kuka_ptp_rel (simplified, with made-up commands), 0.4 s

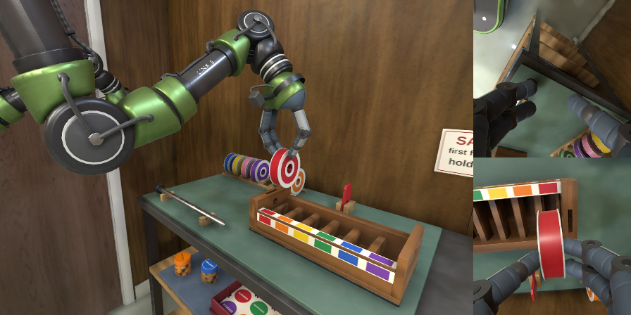R joints 25 10 115 -41 -107 -113, 458 -469 1054, 13 -4 -99, 31 95 0, 19, tips 0 -18 145, 12 18 147, -12 18 147. L joints -26 -1 124 -17 -79 -140, 486 31 1043, 14 -24 -96, 97 21 9, 30, tips 0 24 146, 12 -23 147, -12 -23 147. Torso joints 727. Base. Camera -22 -604 1155, 86 45 -24, 46 -89 1

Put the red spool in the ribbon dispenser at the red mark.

R: PTP_REL {A1 0.35, A2 -3.12, A3 -4.80, A4 1.77, A5 6.03, A6 5.54}
R: GRIP(3.9)
L: GRIP(30.2)
